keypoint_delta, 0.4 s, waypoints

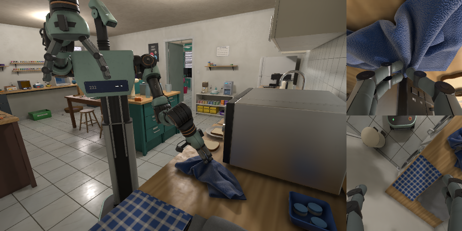R -257 17 465, 0 100 0, 98 0 21, 126, tips 0 -75 146, 12 74 147, -12 74 147. L 125 377 622, 46 87 16, -31 0 95, 5, tips 0 12 145, 12 -10 146, -12 -10 146. Camera 1347, -1 29 96, 100 3 0

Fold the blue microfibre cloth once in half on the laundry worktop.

R500500500500500500500500500 L500478510488508516507500446t500521500i500479500m500479500
